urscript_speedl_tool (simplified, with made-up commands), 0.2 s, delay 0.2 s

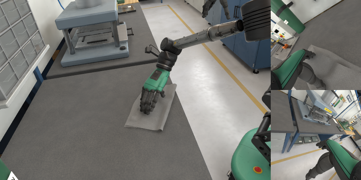R 343 327 1031, 0 100 0, -76 0 65, 96, tips 15 -12 123, 21 106 124, 4 106 125, -13 107 122, -28 104 102. L 0 511 656, -1 100 -2, 71 2 70, 96, tips 15 12 123, 21 -106 124, 4 -106 125, -13 -107 122, -28 -104 102. Camera 706, -8 56 82, 99 14 0

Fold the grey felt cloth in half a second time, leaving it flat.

right: speedl(in_tool([0.000, 0.000, 0.000, 0.00, 0.00, 0.00]), a=5)
right: rq_move(0)
right: set_thumb([0.000, 0.000, 0.000])
right: set_index([0.000, 0.000, 0.000])
right: set_middle([0.000, 0.000, 0.000])
right: set_ring([0.000, 0.000, 0.000])
right: set_little([0.000, 0.000, 0.000])
left: speedl(in_tool([0.000, 0.001, 0.021, 0.00, 0.00, 0.00]), a=5)
left: rq_move(0)
left: set_thumb([0.000, 0.000, 0.000])
left: set_index([0.000, 0.000, 0.000])
left: set_middle([0.000, 0.000, 0.000])
left: set_ring([0.000, 0.000, 0.000])
left: set_little([0.000, 0.000, 0.000])
